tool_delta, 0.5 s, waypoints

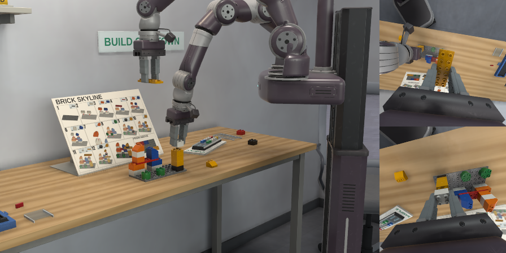R -46 366 1606, -11 99 13, -73 0 -69, 31. L -130 130 1486, 0 100 0, -74 0 -67, 31. Base. Camera 1261, 0 19 98, 100 1 0

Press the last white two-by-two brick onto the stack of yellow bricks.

R502502509500500501470 L500500500500500500469 B500500500
